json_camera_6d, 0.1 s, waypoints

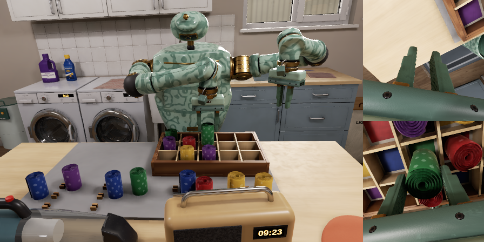R 96 25 915, 4 93 37, -100 2 8, 48. L 364 -61 897, 4 93 37, -66 -25 70, 20. Base. Camera 504, -4 -93 -37
{"right": {"position": [0.096, 0.025, 0.915], "rotation": [-0.065, 0.373, -0.925, -0.997, 0.016, 0.076], "gripper": 0.048}, "left": {"position": [0.364, -0.061, 0.897], "rotation": [-0.747, 0.272, -0.607, -0.664, -0.253, 0.704], "gripper": 0.020}, "base": [0.000, 0.000, 0.000]}

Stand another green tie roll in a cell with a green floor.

{"right": {"position": [0.097, 0.053, 0.926], "rotation": [-0.061, 0.374, -0.926, -0.997, 0.020, 0.073], "gripper": 0.044}, "left": {"position": [0.364, -0.062, 0.897], "rotation": [-0.749, 0.276, -0.602, -0.661, -0.254, 0.706], "gripper": 0.020}, "base": [0.000, 0.000, 0.000]}
